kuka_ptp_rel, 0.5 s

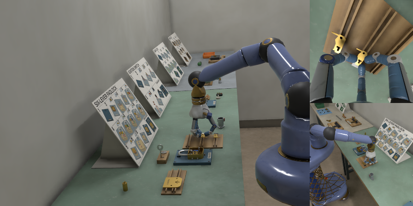R joints -72 -69 -116 87 -65 68 -8, 236 -498 13, -1 0 -100, 92 -39 -1, 18, tips 0 -19 133, 14 9 132, -13 9 132. Torso joints 560. Base. Camera 707 1006 617, -18 -95 -27, -97 21 -10

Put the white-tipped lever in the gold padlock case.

PTP_REL {A1 0.17, A2 0.52, A3 0.44, A4 -0.01, A5 0.45, A6 0.52, A7 -0.19}
GRIP(2.4)
